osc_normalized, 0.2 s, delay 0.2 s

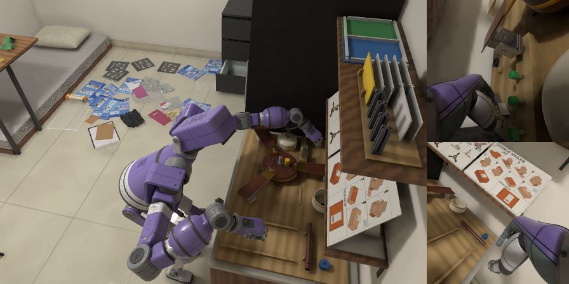R 452 -301 1060, 20 6 -98, 95 25 21, 20, tips 15 22 124, 15 71 125, 6 43 74, -10 40 66. L 703 487 831, 41 40 -82, -70 71 0, 13, tips 15 -27 124, 15 -67 125, 6 -43 66, -10 -41 58. Base. Camera 454 -946 2181, -17 69 -71, 97 23 -1

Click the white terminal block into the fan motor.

[0.000, 0.000, 0.000, 0.000, 0.000, 0.000, 0.59, 0.000, 0.000, 0.000, 0.000, 0.000, 0.000, 0.000, 0.000, 0.000, 0.000, 0.000, 0.000, -0.157, -0.165, 0.230, -0.007, 0.093, -0.172, 1.00, 0.000, 0.000, 0.000, 0.000, 0.000, 0.000, 0.000, 0.000, 0.000, 0.000, -0.005, -0.009, 0.000, 0.000, 0.000]
